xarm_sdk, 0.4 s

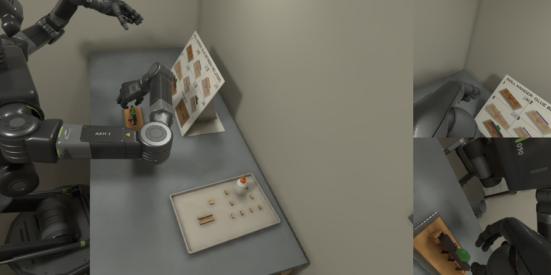R 421 9 106, 11 49 -86, -98 21 0, 26, tips 15 26 125, 24 67 126, 7 67 125, -10 40 66, -21 39 60. L 542 229 330, 46 -65 -61, -78 -63 7, 96, tips 15 12 123, 21 -106 124, 4 -106 125, -13 -107 122, -28 -104 102. Base. Camera 151 -847 818, 44 55 -71, 84 -54 9
right.set_servo_cartesian([420.6, 8.6, 105.8, -179.7, 30.4, -102.1])
right.set_gripper_position(226)
right.move_thumb(14.9, 26.2, 124.7)
right.move_index(23.8, 66.7, 125.5)
right.move_middle(6.5, 66.8, 125.4)
right.move_ring(-9.8, 40.2, 66.5)
right.move_little(-21.4, 38.8, 59.9)
left.set_servo_cartesian([541.6, 229.4, 329.6, 173.1, -52.4, -45.6])
left.set_gripper_position(850)
left.move_thumb(15.0, 12.0, 123.1)
left.move_index(21.1, -105.7, 124.2)
left.move_middle(4.0, -106.2, 125.3)
left.move_ring(-12.6, -106.9, 121.5)
left.move_little(-28.2, -104.4, 102.2)
base.move(0.0, 0.0, 0.0)

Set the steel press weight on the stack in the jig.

right.set_servo_cartesian([411.1, 2.6, 120.3, -179.7, 30.4, -102.1])
right.set_gripper_position(228)
right.move_thumb(15.0, 26.2, 124.7)
right.move_index(23.9, 67.2, 125.5)
right.move_middle(6.6, 66.7, 125.4)
right.move_little(-21.2, 38.7, 60.0)
left.set_servo_cartesian([541.9, 229.5, 329.5, 173.3, -52.3, -45.7])
base.move(-0.1, -0.1, 0.0)
